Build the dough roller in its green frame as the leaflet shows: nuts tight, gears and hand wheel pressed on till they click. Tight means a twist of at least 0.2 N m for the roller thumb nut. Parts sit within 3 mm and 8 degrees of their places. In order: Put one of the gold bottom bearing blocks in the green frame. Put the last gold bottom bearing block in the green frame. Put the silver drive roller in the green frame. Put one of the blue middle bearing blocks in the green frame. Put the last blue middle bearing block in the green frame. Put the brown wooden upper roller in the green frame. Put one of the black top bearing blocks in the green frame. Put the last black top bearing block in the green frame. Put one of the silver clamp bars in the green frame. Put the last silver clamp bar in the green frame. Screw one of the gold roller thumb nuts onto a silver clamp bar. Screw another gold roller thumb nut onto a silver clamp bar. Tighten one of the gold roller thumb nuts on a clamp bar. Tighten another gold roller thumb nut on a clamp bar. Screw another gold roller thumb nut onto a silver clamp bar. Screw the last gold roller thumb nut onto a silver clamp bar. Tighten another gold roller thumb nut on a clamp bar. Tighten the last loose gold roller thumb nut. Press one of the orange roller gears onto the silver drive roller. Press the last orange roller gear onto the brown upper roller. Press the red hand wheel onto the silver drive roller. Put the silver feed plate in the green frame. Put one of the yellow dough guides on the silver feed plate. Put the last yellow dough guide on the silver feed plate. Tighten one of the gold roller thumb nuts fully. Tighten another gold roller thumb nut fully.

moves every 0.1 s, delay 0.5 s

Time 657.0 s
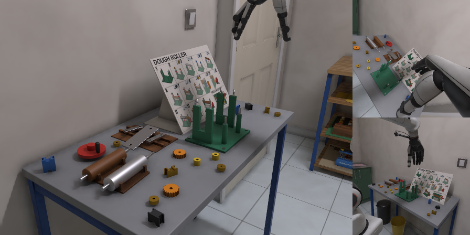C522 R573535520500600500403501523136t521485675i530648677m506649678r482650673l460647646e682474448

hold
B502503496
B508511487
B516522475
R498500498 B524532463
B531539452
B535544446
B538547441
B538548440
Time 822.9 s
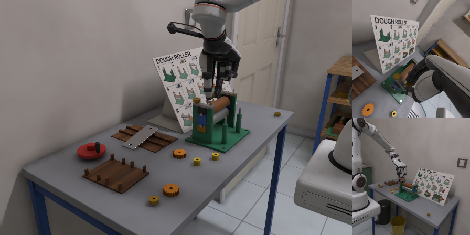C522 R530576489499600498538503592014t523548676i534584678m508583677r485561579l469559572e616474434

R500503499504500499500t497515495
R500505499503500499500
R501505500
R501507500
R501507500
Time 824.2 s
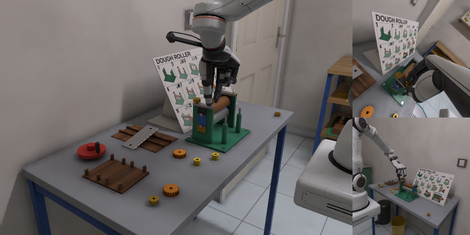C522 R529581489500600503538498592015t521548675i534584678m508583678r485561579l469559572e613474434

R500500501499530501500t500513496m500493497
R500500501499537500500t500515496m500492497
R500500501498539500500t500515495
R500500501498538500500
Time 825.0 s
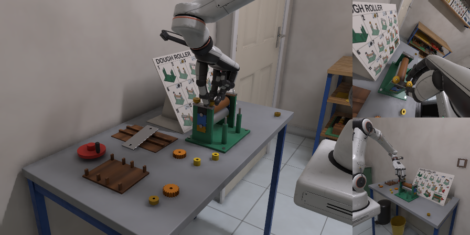C522 R529582489500600501582500557015t521548676i534584678m508584678r485561579l469559572e597478439

R505499509499498500500t500498500i500501500m500501500
R511498516500493500500t500498500i500502500m500502500
R517499518500492501500t501500500i500503500m500502500
R520500514500493501500t501500499i500505500m500506500r500499502l500499502
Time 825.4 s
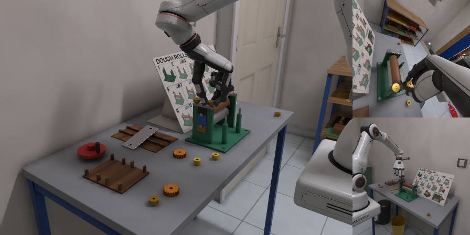C522 R529582490500600500598500522016t521547676i534585678m508584678r485561579l469559572e589482444

R521500505501493500500i500505501r501496504l500500504
R520501496501493499500t498502499r500498509l501497507
R515501488500493499500i500502500r500499506l502496506
R509502482500492499500t491502500m501501500r500500504l501498506
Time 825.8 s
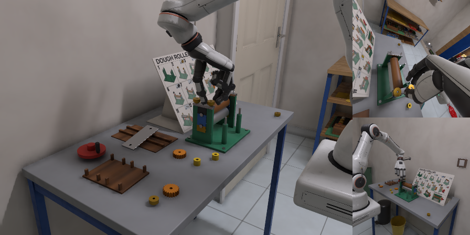C522 R532582495500600499596500529027t521538677i534587677m508587678r485561579l469559572e592481445

R499501480500492499500t489497501r500500503l501499504
R490501483500492500500t490492501r500500503
R484500491500492500500t494488502r500500503l501500502
R482499499500493500500t499487502r500500503
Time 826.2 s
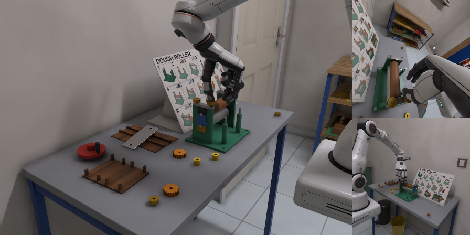C522 R540582495500600500593500538027t529544676i534592678m508591678r486558587l469556579e599478442

R483498507500493500500t502491502r500500503l500500501
R487497513500493500500t503495501
R494497517500493500500t504501500
R501498518500493500500t504505500
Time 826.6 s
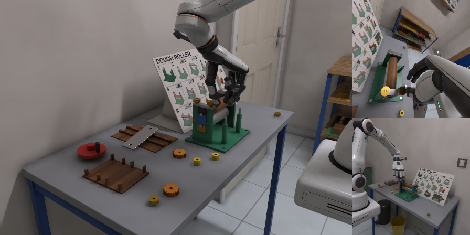C522 R538583489500600500588500547025t517546675i534592678m509592678r486557590l470555583e601477439

R509499516500493501500t503507500
R515500512500493501500t502509499
R519501504501493500500t500510499
R519501496501493500500t497509498
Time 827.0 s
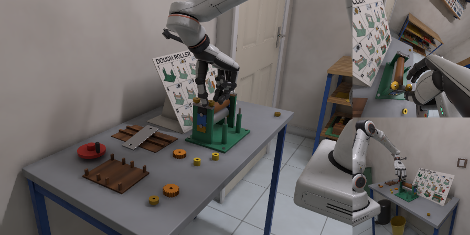C522 R531582493501600500582500557037t518534677i534592678m509592678r486557594l470555585e597478441

R515501488500493500500t494504499
R509501483500493500500t493500499
R499501481500493500500t494496500
R491500483500493500500t496493501
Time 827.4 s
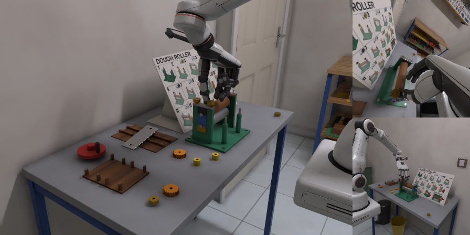C522 R535582499500600500576500565030t527541677i534592678m509592678r486557594l470555585e602477440

R485500490500493500500t498490502
R481499498500493500500t501489503
R482498506500493500500t504491502
R485497512500493500500t507495502
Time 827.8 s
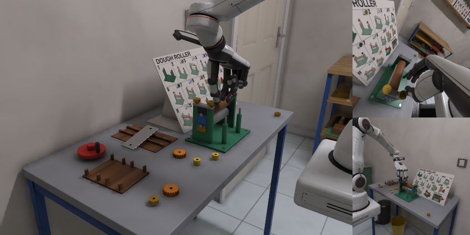C522 R538583493500600500569500572020t520550674i534592678m509592678r486557594l470555585e609475437

R492497516500493501500t507500501
R499498518500493501500t506504500
R507499517500493501500t503505499
R514500513501494501500t501507498
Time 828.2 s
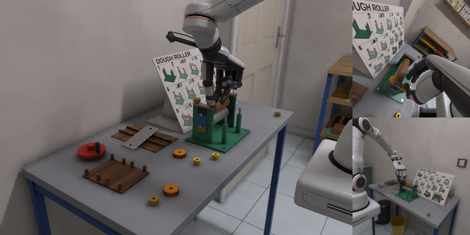C522 R531582491501600500561500579034t515537677i534592678m509592678r486557594l470555585e606476437

R518500504501494501500t499506499
R519501496501493500500t496504499
R516502488500493500500t492502499
R509501482500493500500t492498500
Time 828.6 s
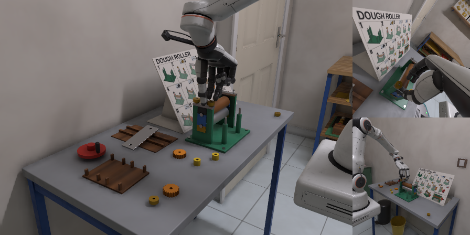C522 R530582499501600499552500585035t524536678i534592678m509592678r486557594l470555585e606475438

R499501480500493500500t493494501
R491501482500493500500t495490502
R485500488500493500500t499488503
R482499493500492500500t503490503
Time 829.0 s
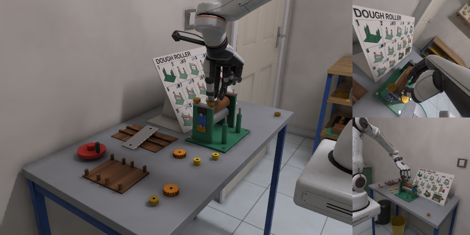C522 R536582499500600500543500590023t526548675i534592678m509592678r486557594l470555585e615474435

R487498495499491500500t506494502
R494498496499491500500t505499501
R500499496500490501500t503503499
R500499496500490501500t501505499
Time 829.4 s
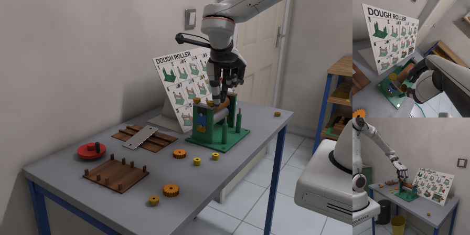C522 R534583492500600500534500594030t515541676i534592678m509592678r486557594l470555585e617473434

R501499497
R501499499500498500500
hold
hold
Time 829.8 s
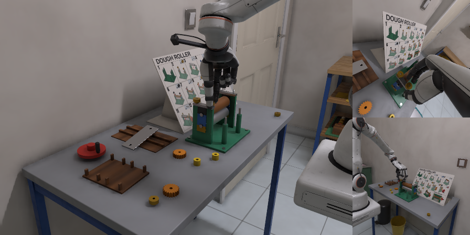C522 R530582490501600500520500598034t521537678i534592678m509592678r486557594l470555585e618473433

R501499500500487501500i500501500m500499500
R501499500500473500500t500504499i499499500m500497499r500500499l501500499
R502499500500464500500t500501500i500499500m500499500r500499500l501500500
R501499500500460501500r500500501
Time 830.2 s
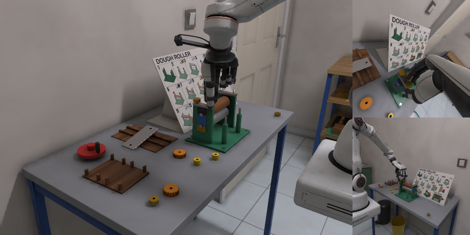C522 R530582489501600500515500599030t521541677i534592678m509592678r486557594l470555585e620473433

R502498500500463501500r500500501
R502498500500470501500
R501498501500474502500
R501499501500478502500
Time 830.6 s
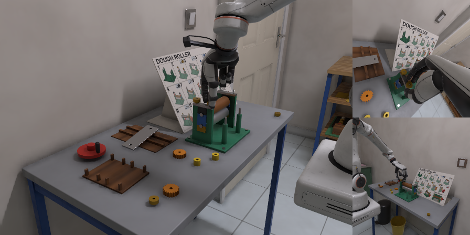C522 R529582489502600500480501598027t521543676i533592678m509590678r486557593l470555584e629473430

R501498501500481501500
R501499501500483501500
R500499501500484501500
R501500501500484501500
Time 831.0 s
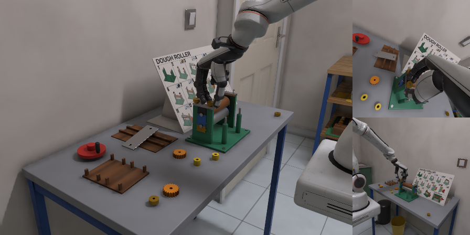C522 R530582489502600500437501577028t521542677i534591678m509591678r486557594l470555585e638474425

R501500501500484501500
R501500501500484501500
R500500500499483500500
R500500500499482500500
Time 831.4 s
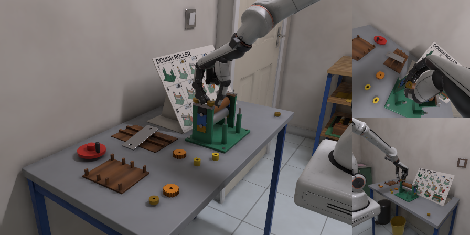C522 R530582489501600500418501558028t521542677i534591678m509591678r486557594l470555585e638474423

R500500501499481500500
R501500501499478500500m500502500
R500500501499475501500m500501500
R500500501499471501500
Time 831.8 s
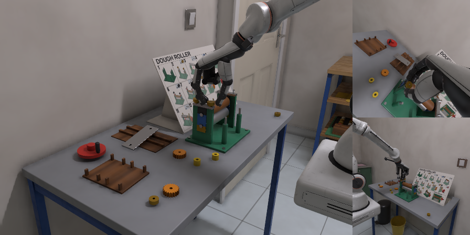C522 R530582489501600501406500535028t521542677i534591678m509590678r486557594l470555585e636474424

R501500501500467500500
R501500501500462499500
R501501501499457499500
R501501501499452499500
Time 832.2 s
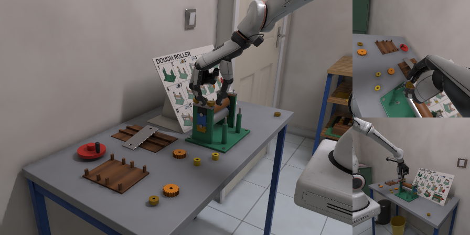C522 R530582489500600501400500503029t521542677i534591678m509592678r486557594l470555585e630473428

R501501501499449498500
R501501501499450497500t500503500i500498500m500497500
R501501501499458497500t500506500i500496500m500495500
R501501500499467498500i500496500m500495500
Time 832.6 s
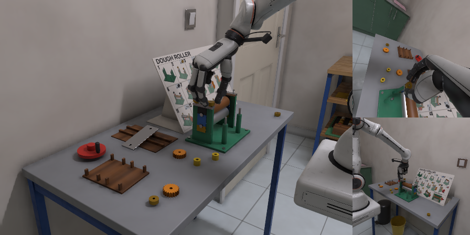C522 R530582489499600502414500448029t521542677i534591678m509592678r486557594l470555585e618474440

R501501500499482498500t500502500i500496500m500495500
Rt500499499i500496500m500496500
R502500500t500507498i499499499m500498499r500500499
R502499500500504499500t501517495i499495498m499495497r500500496l500501497
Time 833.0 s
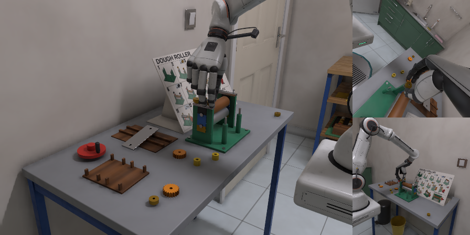C522 R530582489498600501469501405024t521544677i534589678m509589678r486557594l470555585e604479454

R501499500500515499500t503526492i498491497m499491495l501500496
R501499499500527500500t503527491i498489496m499490495r500500496l501501496
R502498498500540500500i498488496r500500496l501501496
R501498498500549501500r500500496
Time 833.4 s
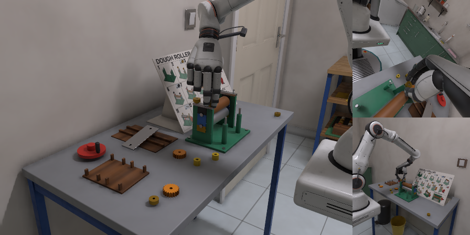C522 R530582489499600500485500401018t521545676i534585678m509584678r486557594l470555585e600481456

R501498498500551501500r500501496l500501497
R501498498501549502500t503525492i498490497m500492497r500501496l500501497
R500498497501544502500
R500498497501539502500t503523492i498491497r499501496l500501497
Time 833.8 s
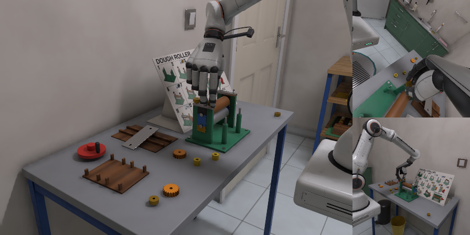C522 R530583490501600500457500410014t521549676i534585677m508583676r486557589l470556580e604479454

R500498498501535502500t504522493m500493497l500501497
R500498498501531501500t504521493i498493497r499501497
R500498498501527501500t504519494m500494498r500502498l500501498
R499498498501523501500i498493498
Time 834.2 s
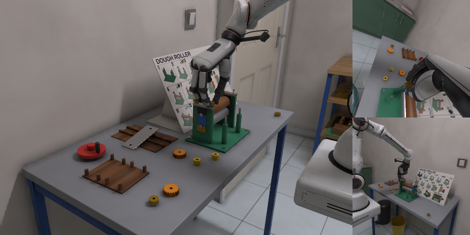C522 R530583490502600499405501469014t520548676i534584677m508583677r486558584l470558576e621473436

R499498498501521501500r500502499
R499498499501519500500i499492498m500493497
R499498499501518500500
R499498499501516500500t504518494m500494497
